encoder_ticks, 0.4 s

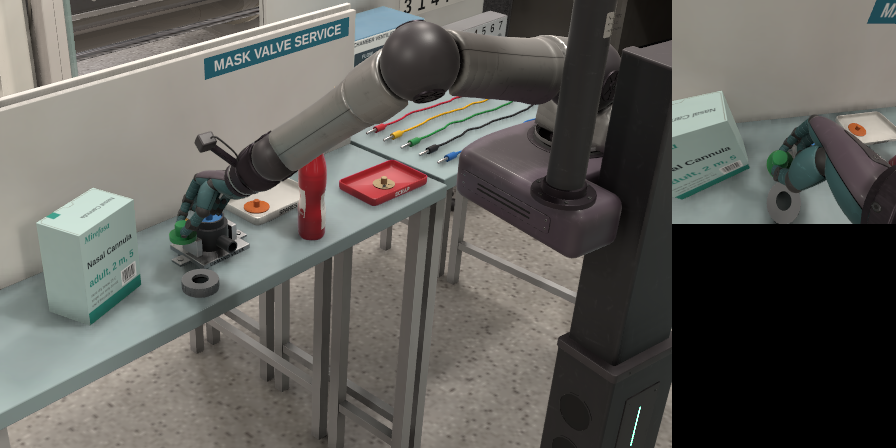R joints -92 75 -49 93 -27 -9 143, 454 484 1003, 15 55 -82, 96 -27 0, 11, tips 15 28 124, 15 63 125, 6 45 63, -10 43 56, -22 42 51. Torso joints 888. Base. Camera -786 1077 1784, 70 -51 -50, -58 -81 3
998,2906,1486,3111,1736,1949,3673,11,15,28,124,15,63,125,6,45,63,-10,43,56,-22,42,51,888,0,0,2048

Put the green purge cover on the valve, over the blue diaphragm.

1075,2899,1468,3158,1763,1897,3629,0,17,46,119,18,46,119,6,45,63,-11,43,55,-22,42,51,888,0,0,2048
